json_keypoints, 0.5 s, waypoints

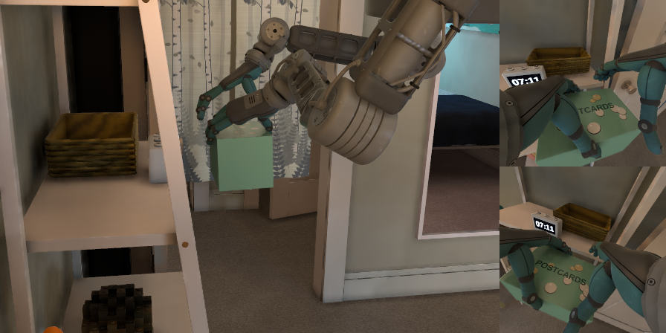R 282 -332 1049, -4 33 -94, 100 2 -4, 96, tips 15 -36 106, 21 130 107, 4 130 108, -13 131 104. L 284 -272 1031, 2 -58 -82, -100 -1 -1, 96, tips 16 17 120, 21 -114 120, 4 -113 121, -12 -117 115. Base. Camera 461 968 1341, -15 -94 -30, -99 15 2
{"right": {"points": [286.6, -371.6, 1162.6, 223.7, -333.0, 1051.7, 339.6, -330.9, 1047.3], "thumb": [15.2, -36.3, 105.8], "index": [20.9, 130.0, 106.6], "middle": [3.8, 130.4, 108.3], "ring": [-12.7, 131.1, 104.4]}, "left": {"points": [281.5, -202.9, 1128.8, 225.6, -272.7, 1030.1, 341.5, -271.0, 1031.3], "thumb": [15.9, 17.5, 119.5], "index": [20.6, -114.0, 119.5], "middle": [3.9, -113.4, 121.4], "ring": [-12.4, -117.4, 114.8]}, "base": [0.0, 0.0, 0.000]}

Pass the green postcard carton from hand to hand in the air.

{"right": {"points": [288.7, -363.4, 1159.5, 224.7, -325.9, 1048.7, 340.6, -323.9, 1043.3], "thumb": [15.2, -33.3, 108.8], "index": [20.9, 126.9, 109.1], "middle": [3.8, 128.4, 109.8], "ring": [-12.7, 127.1, 107.4]}, "left": {"points": [282.3, -203.3, 1130.7, 226.4, -273.3, 1032.0, 342.4, -271.6, 1033.2], "thumb": [16.1, 8.4, 122.3], "index": [21.1, -109.3, 121.4], "middle": [4.4, -111.2, 121.7], "ring": [-12.7, -116.1, 115.4]}}
